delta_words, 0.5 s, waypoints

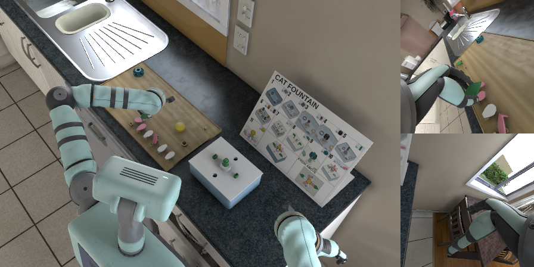R 302 984 337, 0 100 0, 100 0 -7, 81, tips 13 -10 103, 18 89 104, 3 90 105. L -210 1161 946, 2 100 2, 66 0 -76, 23, tips 13 -20 105, 21 -56 105, 6 -56 105. Base. Camera 1269, 0 80 59, 100 0 0

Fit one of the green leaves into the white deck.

R right 0 tipaway 0 L right 129 up 33 near 98 cw 34 tipright 1 close 15t501482495i498510497m499508497 B500500500
